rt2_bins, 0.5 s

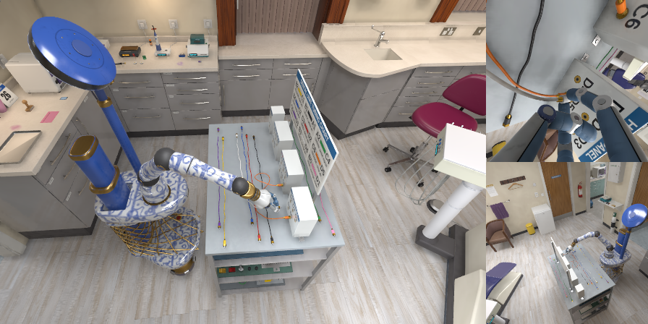R 703 -237 983, 70 -3 -71, 71 -1 70, 18, tips 0 29 103, 11 2 146, -11 1 146. Base. Camera 485 -796 1968, 6 65 -75, 100 -8 2

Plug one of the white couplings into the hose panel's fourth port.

0 140 130 124 128 128 132 250 128 128 128 128 128 128 128 128 128 128 128 128
